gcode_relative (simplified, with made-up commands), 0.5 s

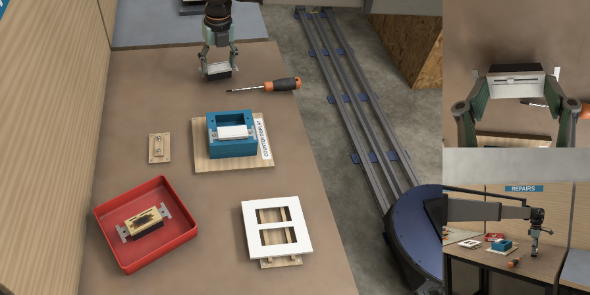R 865 -247 48, 0 0 -100, -99 -16 0, 66. Base. Camera 944 572 700, -7 -63 -77, -99 11 0

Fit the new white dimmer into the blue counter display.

G91 G1 X-2.3 Y101.8 Z47.9 A-0.2 B-1.0 C-4.4 S56.7
